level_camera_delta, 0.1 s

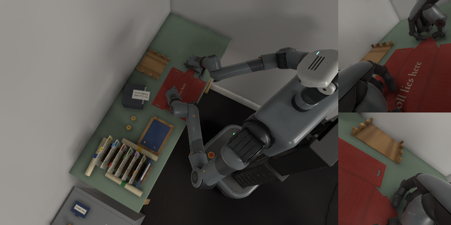R 123 1468 725, 0 100 1, -75 0 66, 7, tips 17 30 107, 25 63 109, 6 44 75, -13 40 67. L 24 1464 547, 8 99 14, 39 10 -91, 16, tips 17 -23 108, 26 -69 109, 6 -43 75, -13 -40 67. Base. Camera 2267, -1 95 30, 100 1 0

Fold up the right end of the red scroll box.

R500502500500500500499t500500500i500501500m500500500r500500499 L500506499500500500503t499503501i500500500m500500500r500500500 B500500500
